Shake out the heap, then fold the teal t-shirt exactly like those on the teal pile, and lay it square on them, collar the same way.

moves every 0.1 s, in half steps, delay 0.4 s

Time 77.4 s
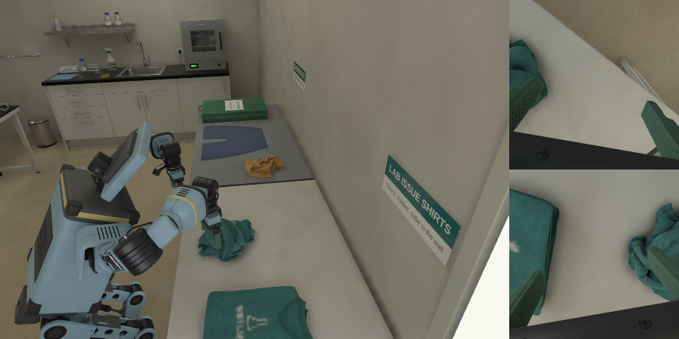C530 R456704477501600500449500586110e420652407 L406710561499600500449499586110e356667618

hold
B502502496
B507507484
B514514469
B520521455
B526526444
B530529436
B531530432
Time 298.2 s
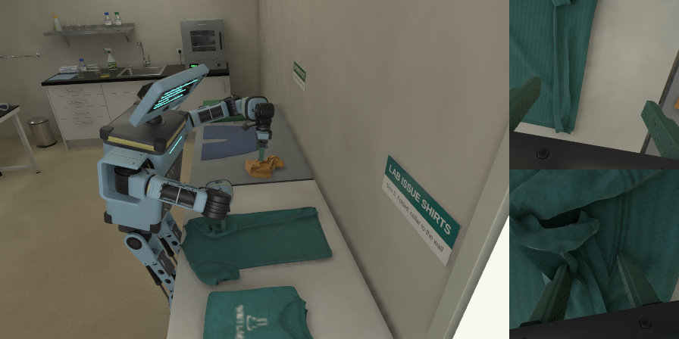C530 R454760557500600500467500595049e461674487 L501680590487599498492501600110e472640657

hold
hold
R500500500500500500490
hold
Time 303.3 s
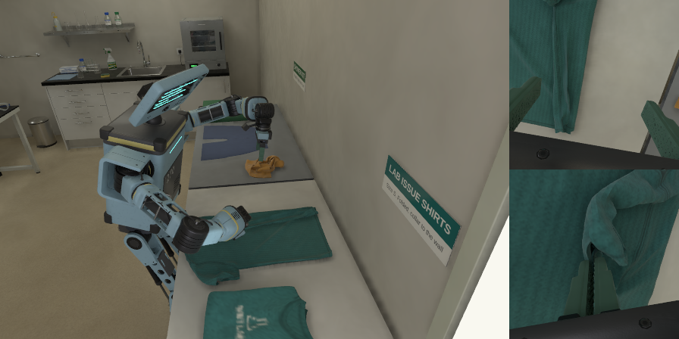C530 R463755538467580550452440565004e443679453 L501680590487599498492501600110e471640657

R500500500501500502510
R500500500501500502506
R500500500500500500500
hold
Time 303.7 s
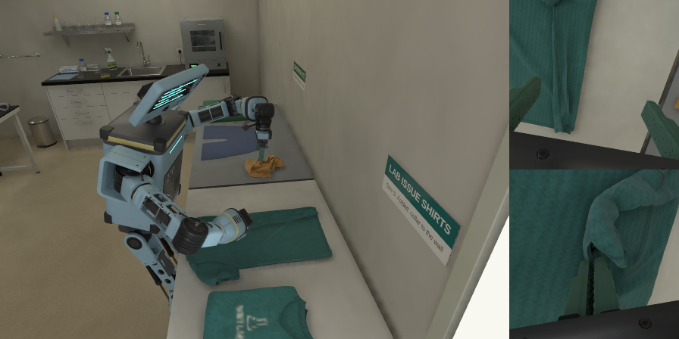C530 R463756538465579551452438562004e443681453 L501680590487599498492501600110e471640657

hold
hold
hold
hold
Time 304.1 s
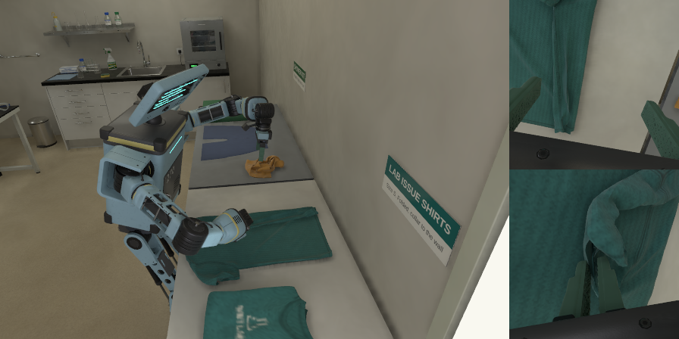C530 R463756538465579551452438562010e443681453 L501680590487599498492501600110e471640657

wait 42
R500500500500500500509
hold
hold
hold
R500500500500500500509
hold
hold
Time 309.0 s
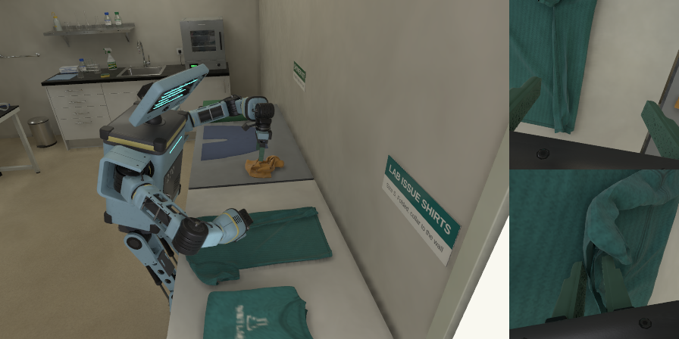C530 R463756538465579551452438562019e443681453 L501680590487599498492501600110e471640657

hold
R508484488
R516466476498500501504e498472486
R520444465497502499500e496458476
R519428457493504499506
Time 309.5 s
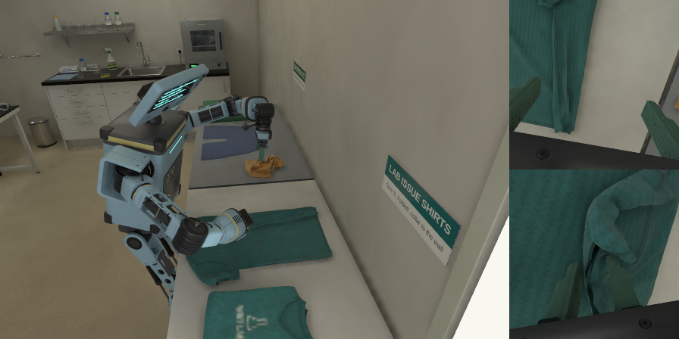C530 R463756538465579551452438562028e443681453 L501680590487599498492501600110e471640657

R514426455486510497500
R511430460479516496504
R508446468474520496500
R507460475474520496500
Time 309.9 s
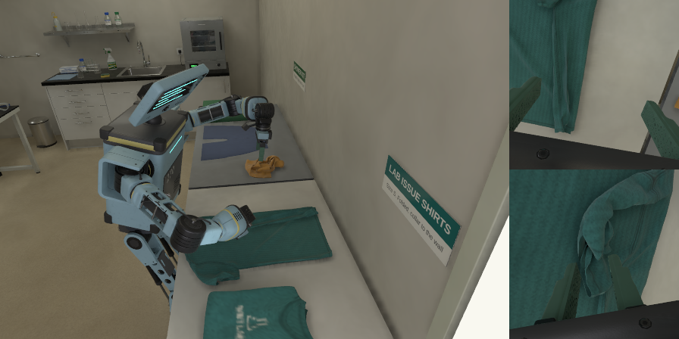C530 R467746532466580550453439564037e442675449 L502680590486599498492501600110e471640657

R506470482476518495500
R506476489479516496503e509462505
R503482492484512498500
R502488495488508498500
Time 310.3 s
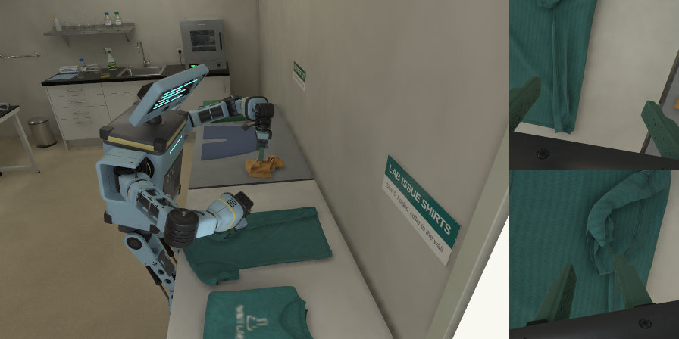C530 R469732524474588540460452578042e440664443 L501680590487599498492501600110e472640657

R501496497493504499500
R500498500497502499500
R500500500
hold
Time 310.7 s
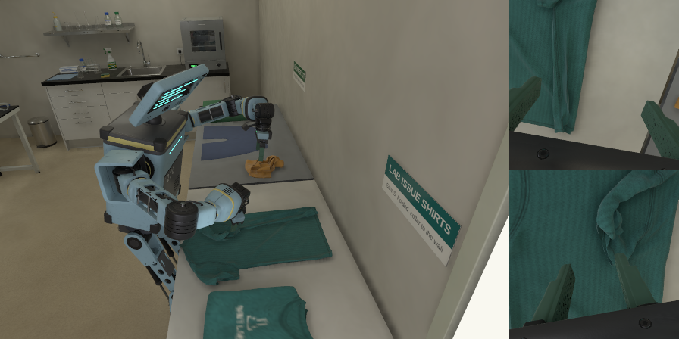C530 R470727521480593530468465588045e441656443 L501680590487599498492501600110e472640657

R498502501500500500503
R488510512495502498500
R476520525491506495503
R464532539486512493500
R455540547481514491503
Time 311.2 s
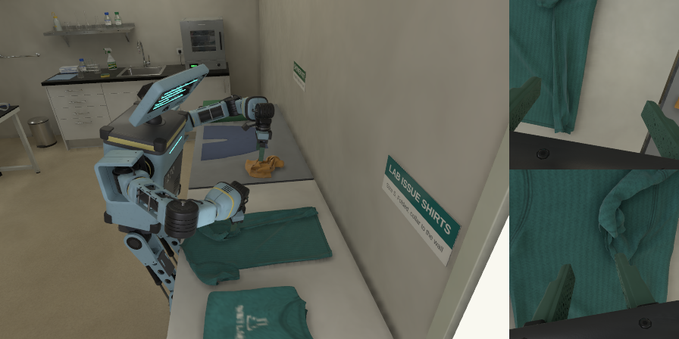C530 R470727521481594528469467589045e441655444 L501680590487599498492501600110e472640657

R449544554480514489500
R451542553483516490500
R463532540486512493500
R476520525491508495500
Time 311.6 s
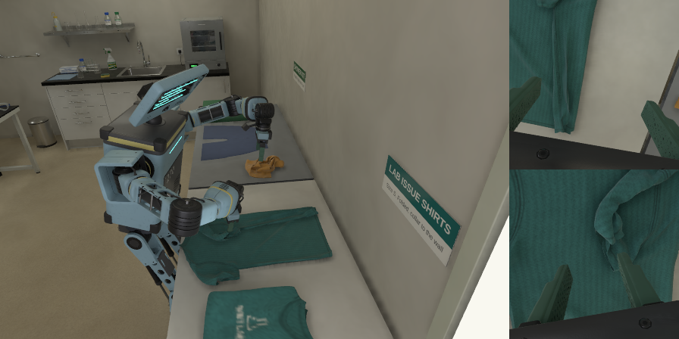C530 R465731526485596523473474593050e444656447 L501680590487599498492501600110e472640657

R488510512497504497500
hold
hold
hold
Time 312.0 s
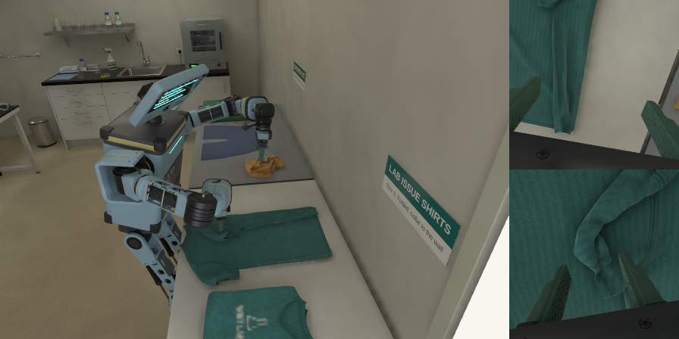C530 R455740538493599510482488598053e454659460 L502680590486599498492501600110e472640657

R518526490497510499495e502506506
R534552483492516497493e501520508
R528568488495512498500e500536511
R514568496e498538512
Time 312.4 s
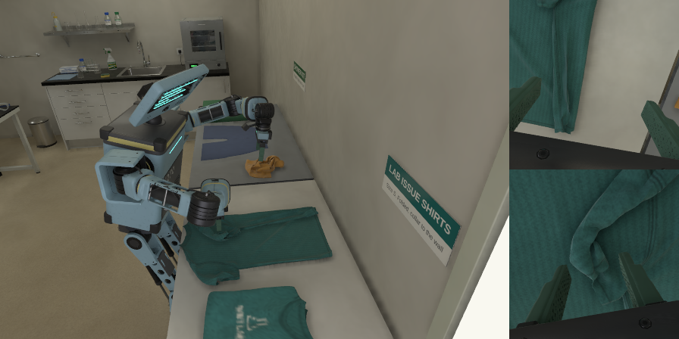C530 R453742539494599509483490598053e455660462 L501680590487599498492501600110e472640657

R504544498
R502512499
hold
hold
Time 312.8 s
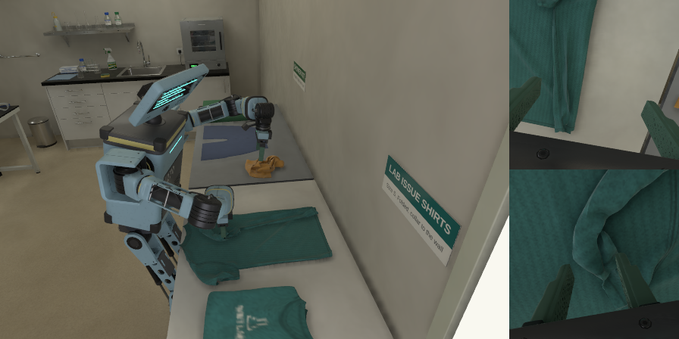C530 R458753537495600506491494599046e455664464 L502680590487599498492501600110e471640657

R500500500500500500490
R501500502500500500490
R501500502500500500490
R500500500
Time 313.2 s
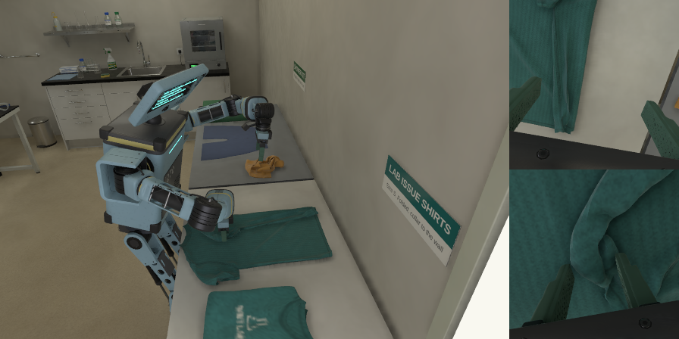C530 R458757536496600506491494599046e455668465 L501680590487599498492501600110e471640657

hold
hold
R500500500500500500490
hold
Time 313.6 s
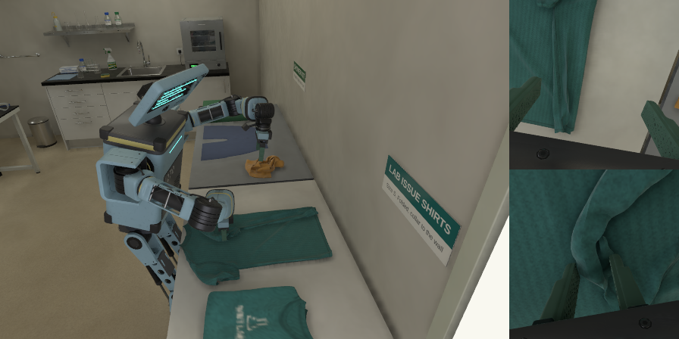C530 R459757537496600506491494599032e455668465 L501680590487599498492501600110e471640657

hold
hold
R500500500500500500490
hold
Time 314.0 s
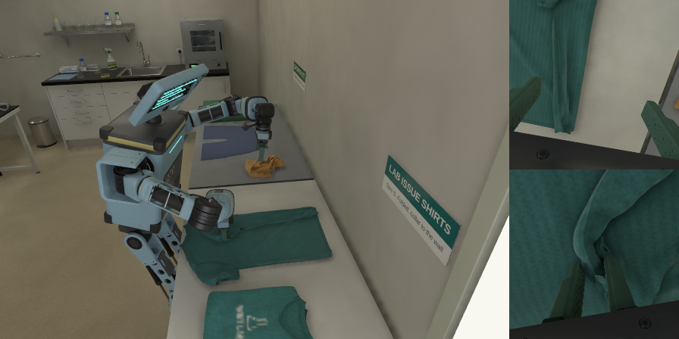C530 R458757537496600506491494599022e455668465 L501680590487599498492501600110e471640657

R500500500500500500497
hold
R500500500500500500495
R500500500500500500495
hold
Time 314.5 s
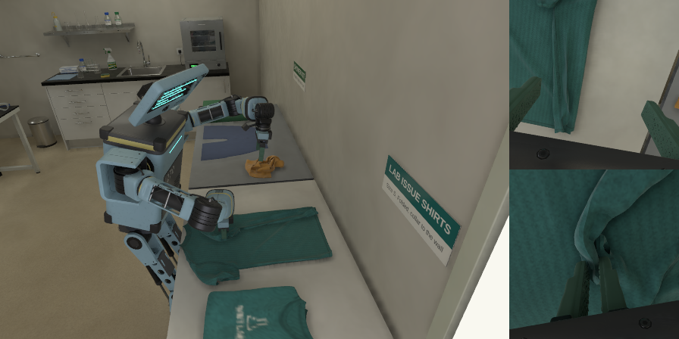C530 R458757537496600506491494599012e455668465 L501680590487599498492501600110e471640657

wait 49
R497492499500508500500
R497484497500516500500
R493476494498522501500
R490474491498528501500
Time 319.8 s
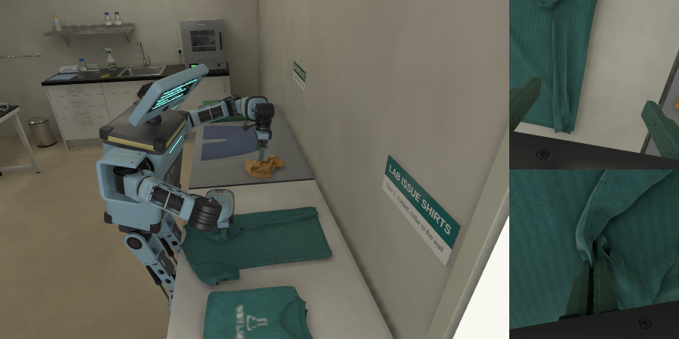C530 R458757537496600506491494599003e455668465 L501680590487599498492501600110e471640657

R489476489499530503500
R486482488499530503500
R486488488498530501500
R486494488498530501500e492498486
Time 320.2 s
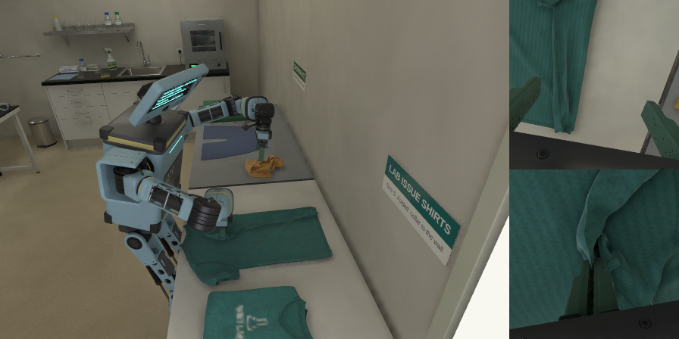C530 R458754536496600506502494600003e454667463 L501680590487599498492501600110e471640657

R487498486499530503500e490500482
R487502484499530503500e488506481
R483506481499530503500e485510480
R483508481500530500500e484508478
